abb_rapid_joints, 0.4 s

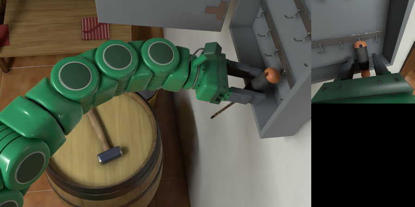R joints -4 1 -5 22 -67 20 -100, 656 -163 722, 56 -80 -22, -81 -59 8, 54. Camera 219 -220 1307, 41 28 -87, 62 -78 4
MoveAbsJ [-3.9,1.3,-5.0,22.0,-66.8,19.8,-99.9], vmax, fine, tool0;
g_MoveTo 53.8;

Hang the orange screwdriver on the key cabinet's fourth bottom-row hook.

MoveAbsJ [-10.5,0.2,-5.8,22.4,-64.9,22.1,-100.2], vmax, fine, tool0;
